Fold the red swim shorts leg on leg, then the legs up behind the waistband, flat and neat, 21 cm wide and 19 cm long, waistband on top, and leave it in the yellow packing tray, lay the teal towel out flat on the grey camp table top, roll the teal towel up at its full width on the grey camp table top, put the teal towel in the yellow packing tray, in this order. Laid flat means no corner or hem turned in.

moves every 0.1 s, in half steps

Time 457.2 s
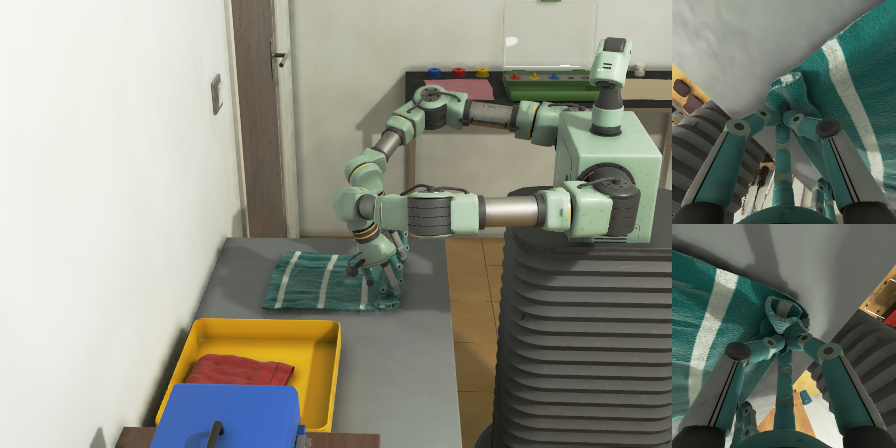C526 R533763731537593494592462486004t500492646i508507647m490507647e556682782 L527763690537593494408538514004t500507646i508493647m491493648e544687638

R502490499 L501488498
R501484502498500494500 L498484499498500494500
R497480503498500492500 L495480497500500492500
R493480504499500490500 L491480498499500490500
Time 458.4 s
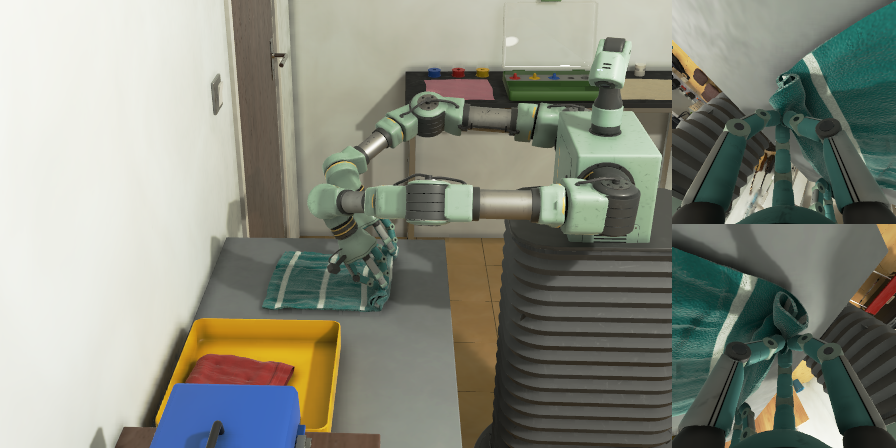C526 R525758732549587492586451487004t500492646i508507647m490507647e554683772 L519758690549587493414550513004t500507646i508493647m491493648e544688652

R484504500 L485504500501500504500
R488504501501500504500 L489504499501500504500
R492504502 L491504498
hold
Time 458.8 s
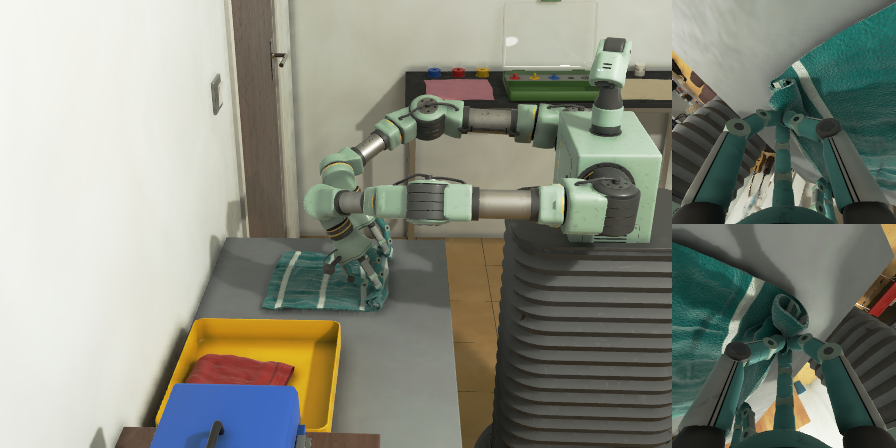C526 R522759732547588493587452486004t500492646i508507647m490507647e553684770 L516759691548588493413548513004t500507646i508493647m491493648e544689655

R502500501501500502500 L502500499499500502500
hold
hold
hold
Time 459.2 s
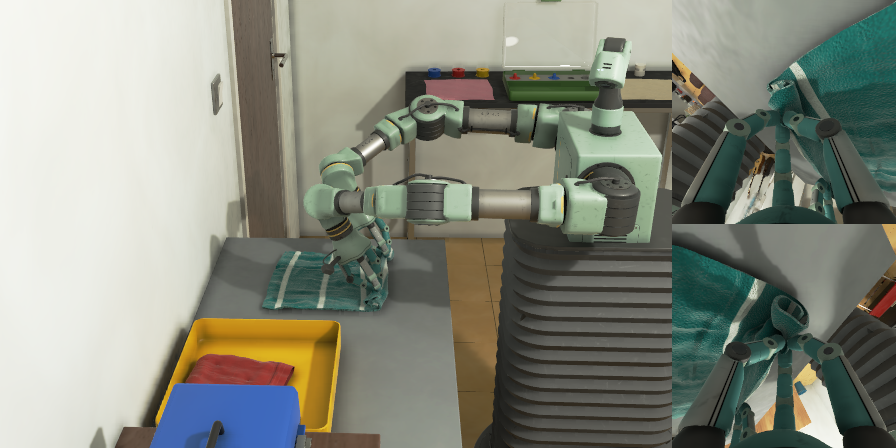C526 R522759732546588493587453486004t500492646i508507647m490507647e553684770 L515759691547588493413547513004t500507646i508493647m491493648e544689655

hold
R502498499
L505496496
hold
hold
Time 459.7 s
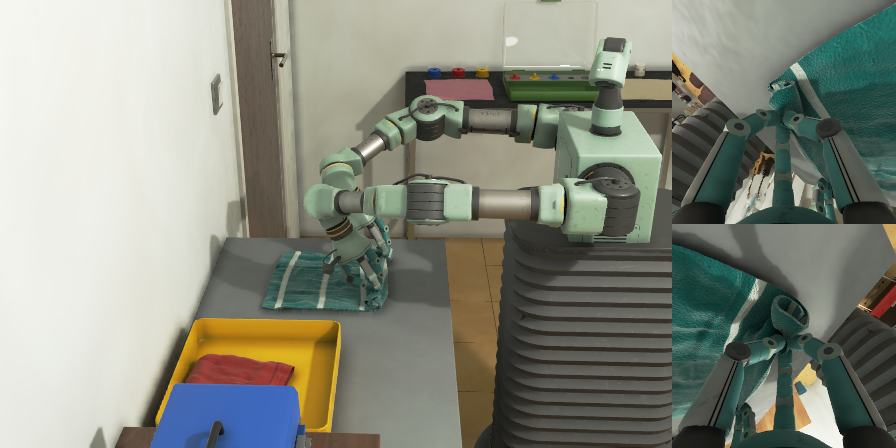C526 R522759732546588493587453486004t500492646i508507647m490507647e553685770 L515759690547588493413547513004t500507646i508493647m491493648e544689655

hold
R501496502501500502500 L503498497501500502500
R497496503 L499498496501500504500
R491498505500500506500 L493500496502500506500
R486500504500500508500 L489500497502500508500
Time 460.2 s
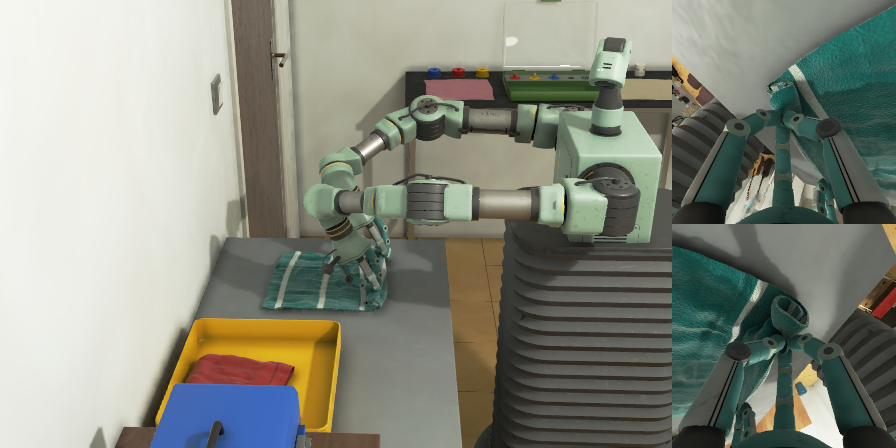C526 R521759733545589493588454486004t500492646i508507647m490507647e553684770 L514759690545589493412546513004t500507646i508493647m491493648e544689654

R483502505501498512500 L485502498503500512500
R481502505503498512500 L483504498502500514500
R481502505504498514500 L481504497502500514500
R480502503502500516500 L481506497502500516500
